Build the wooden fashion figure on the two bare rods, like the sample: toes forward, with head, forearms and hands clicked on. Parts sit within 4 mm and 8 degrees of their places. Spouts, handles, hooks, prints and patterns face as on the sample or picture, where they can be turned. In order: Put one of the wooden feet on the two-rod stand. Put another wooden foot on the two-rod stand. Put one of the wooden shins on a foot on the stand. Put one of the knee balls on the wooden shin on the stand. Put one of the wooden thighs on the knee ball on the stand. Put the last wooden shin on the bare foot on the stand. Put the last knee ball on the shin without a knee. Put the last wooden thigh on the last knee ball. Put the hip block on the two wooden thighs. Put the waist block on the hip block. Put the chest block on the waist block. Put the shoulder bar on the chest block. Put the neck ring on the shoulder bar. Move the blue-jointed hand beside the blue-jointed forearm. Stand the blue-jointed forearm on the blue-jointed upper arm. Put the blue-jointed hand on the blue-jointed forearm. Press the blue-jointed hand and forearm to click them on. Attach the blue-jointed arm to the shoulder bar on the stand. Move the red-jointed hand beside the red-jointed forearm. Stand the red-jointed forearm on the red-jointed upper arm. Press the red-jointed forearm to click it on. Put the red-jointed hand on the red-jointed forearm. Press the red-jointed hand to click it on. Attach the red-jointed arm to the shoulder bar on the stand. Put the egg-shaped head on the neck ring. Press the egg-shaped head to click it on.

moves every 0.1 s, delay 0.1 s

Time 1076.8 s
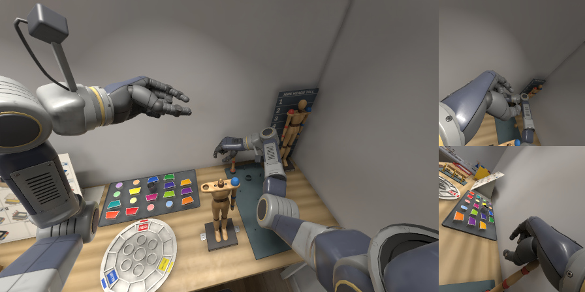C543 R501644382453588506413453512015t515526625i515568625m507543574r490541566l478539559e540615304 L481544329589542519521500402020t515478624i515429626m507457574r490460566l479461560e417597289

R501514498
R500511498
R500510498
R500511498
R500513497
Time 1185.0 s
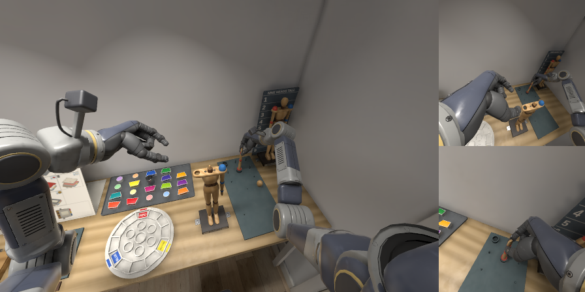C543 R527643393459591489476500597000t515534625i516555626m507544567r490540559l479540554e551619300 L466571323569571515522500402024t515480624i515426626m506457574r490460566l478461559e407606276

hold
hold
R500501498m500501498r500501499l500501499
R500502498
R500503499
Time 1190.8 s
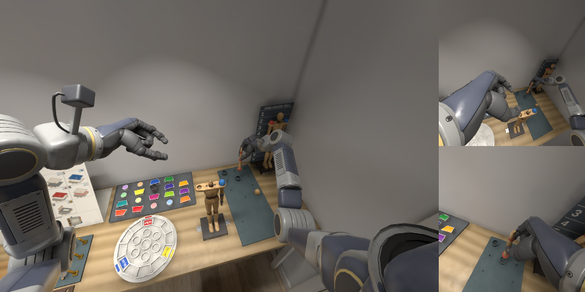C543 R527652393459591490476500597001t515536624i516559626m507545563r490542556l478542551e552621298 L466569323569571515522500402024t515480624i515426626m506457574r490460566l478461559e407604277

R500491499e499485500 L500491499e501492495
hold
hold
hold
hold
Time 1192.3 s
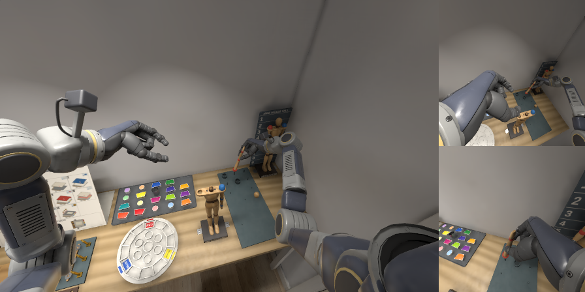C543 R525644387435575483476501597001t515536624i516559626m507545563r490542556l478542551e552622296 L466571323569571515522500402024t515480624i515426626m506457574r490460566l478461559e407606276

R498483486495499517500
R498483486495499517500
R497483486495499518500
R497483486495499518500
R497484486495500518500 L502500500500499498500
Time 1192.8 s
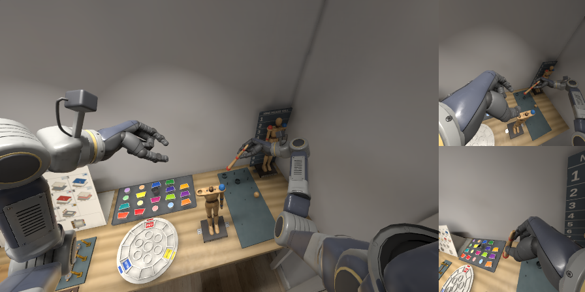C543 R524634380415548477475501597001t515536624i516559626m507545563r490542556l478542551e552624294 L466571323569571515522500402024t515480624i515426626m506457574r490460566l478461559e407606276

R497484486495500518500 L504502501500497495500
R497484486495499518500 L508504502499495491500
R497483486495499517500 L510504504499493487500
R496483486495500517500 L511505505499492485500
R496483486495500518500t503512496r500501500 L512506505499491485500
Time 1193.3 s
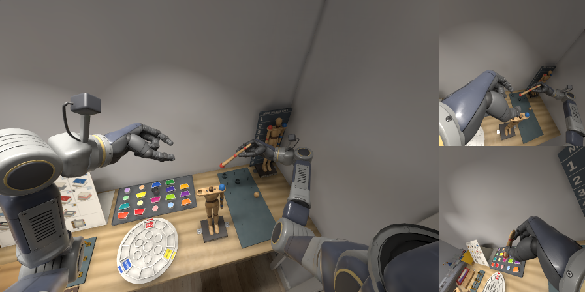C543 R522624373405515473473502596001t515536624i516559626m507545563r490542556l478542551e549626290 L469572325576562519528495404024t515480624i515426626m506457574r490460566l478461559e411611273

R496484485495499518500 L513506505499491485500
R496484485495499518500 L513506505499491485500
R496484486495500518500 L512506506499491485500
R496483486495500518500 L512506505499491485500
R495483485495499517500 L513506505499491485500
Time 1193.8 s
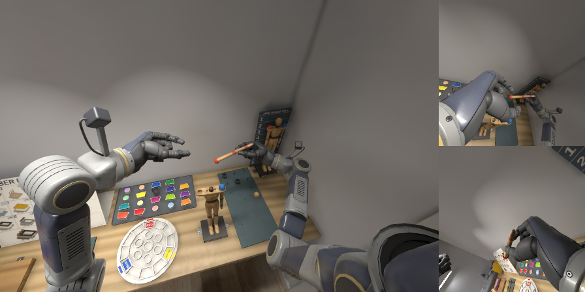C543 R519614366406480474473502596002t516536624i516559626m507545563r490543556l478542551e545630282 L476575330586539532541483410024t515480624i515426626m506457574r490460566l478461559e421623265

R495483485496499517500 L513506506499491485500
R495483486496500518500 L513506506499491485500
R495484486495500518500 L513506505499492486500
R495484485495499518500 L513506504500492486500
R494483485495499518500 L512506504500492487500
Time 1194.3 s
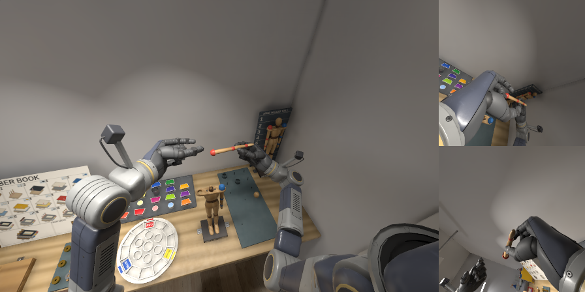C543 R517604359418448476471502596002t516536624i516559626m507545563r490543556l478542551e542634271 L484578334588515546548469418024t515480624i515426626m506457574r490460566l478461559e432630256

R494483485495500518500 L509504503499494490500
R494483485495500517500 L505502501499496493500
R494483486496499517500 L502501500
R495485487496500516500
R496489490496500512500
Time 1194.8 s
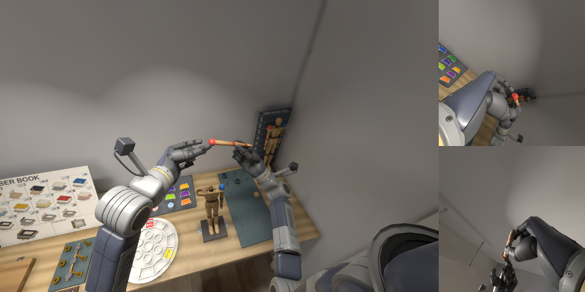C543 R515594351440422481470500595001t516536624i516559626m507545563r490543556l478542551e543636258 L488579336584501554550460423024t515480624i515426626m506457574r490460566l478461559e437633250

R497493493498499507500
R499496496499500503500 L500499499
R500499498500500501500
hold
hold
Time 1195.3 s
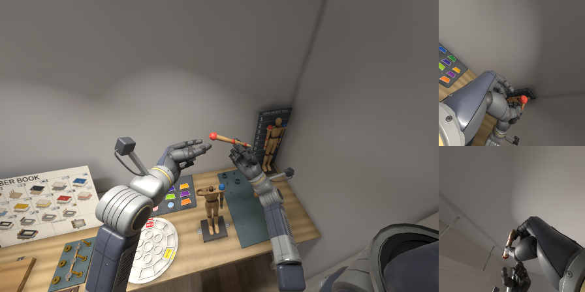C543 R514590349450415485470501595002t516536624i516559626m507545563r490543556l478542551e545636253 L488579336584502554550460423024t515480624i515426626m506457574r490460566l478461559e437633250

hold
L505500499502498499500
L510501501503496499500
L517501505502497499500
L521500510501498499500
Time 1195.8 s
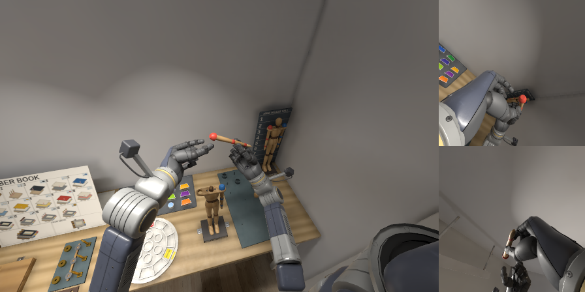C543 R514590349450415484469500595002t516536624i516559626m507545563r490543556l478542551e545636253 L490580337582500557552461424024t515480624i515426626m506457574r490460566l478461559e438633249

L519499510501498499500
L513499507501499500500
L506499503
Rt501512496i502487495
hold
